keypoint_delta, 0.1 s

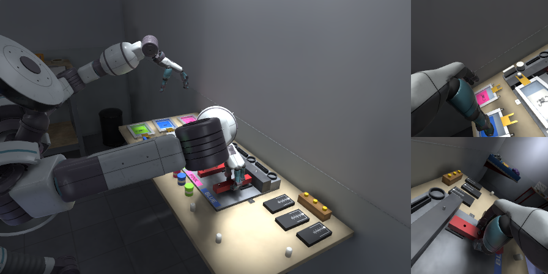R 137 701 953, 1 100 0, 50 0 -87, 24, tips 21 35 153, 30 79 155, 6 79 154. L -150 493 1498, 0 100 0, -86 0 -51, 119, tips 22 14 152, 30 -130 154, 6 -130 154. Base. Camera 1616, 2 46 89, 100 -4 0

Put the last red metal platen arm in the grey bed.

R503503501507500487492500513t503530490i500479493m500491497 L500500500
